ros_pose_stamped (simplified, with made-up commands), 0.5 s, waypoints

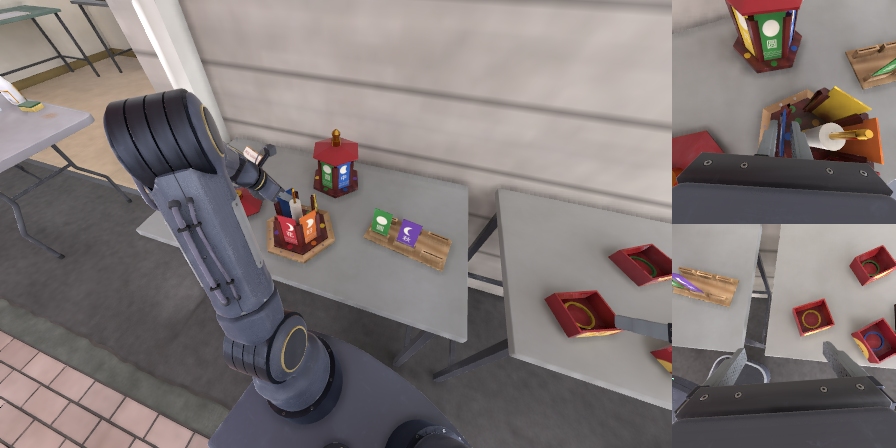R 408 -327 279, 46 21 -87, 41 -91 0, 110. L 413 481 130, 55 -15 -82, -27 -96 0, 18. Camera 35 42 674, 53 34 -78, 55 -84 0
right_pose: {position: {x: 0.4084, y: -0.3274, z: 0.2788}, orientation: {x: -0.944, y: -0.203, z: -0.254, w: 0.054}}
right_gripper: {position: 0.1100}
left_pose: {position: {x: 0.4130, y: 0.4810, z: 0.1298}, orientation: {x: 0.946, y: -0.131, z: 0.294, w: 0.041}}
left_gripper: {position: 0.0181}

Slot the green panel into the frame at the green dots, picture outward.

right_pose: {position: {x: 0.4082, y: -0.3274, z: 0.2789}, orientation: {x: -0.944, y: -0.203, z: -0.254, w: 0.054}}
left_pose: {position: {x: 0.4084, y: 0.4742, z: 0.2163}, orientation: {x: 0.931, y: -0.211, z: 0.289, w: 0.066}}
